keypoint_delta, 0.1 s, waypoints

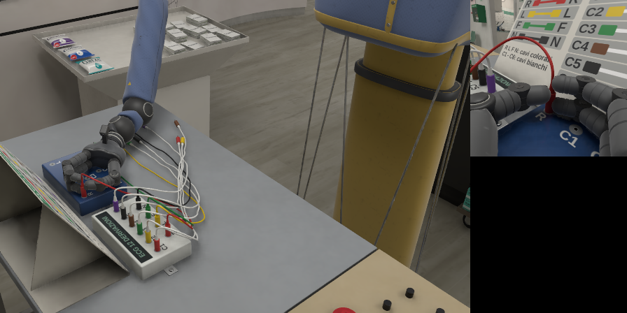R -333 764 1041, -16 3 -99, -99 -3 16, 1, tips 0 -9 159, 15 13 159, -15 15 160. Base. Camera 836, 2 54 84, 100 -3 0

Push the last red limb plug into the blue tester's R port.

R500502502505500499496500500t500492500i500504500m500502499 B500501500
